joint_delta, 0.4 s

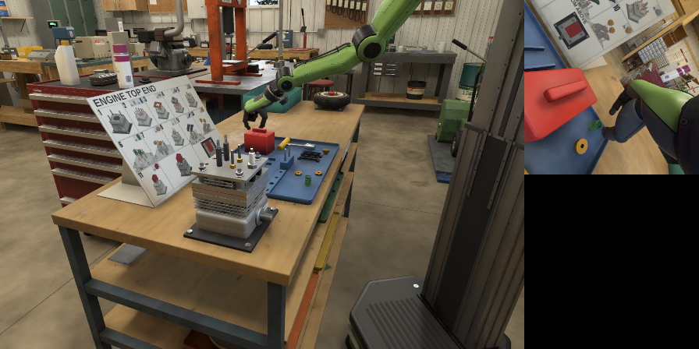R joints 19 24 49 -32 7, 549 -464 884, -2 -31 -95, 97 -23 5, 16, tips 15 25 124, 15 69 126, 7 43 75, -10 40 66. Torso joints 924. Base. Camera 724 738 1240, -15 -90 -42, -99 17 -1

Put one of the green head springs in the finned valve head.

R521491425561480501t500500500i500500500m500500500r500500500 B500500500
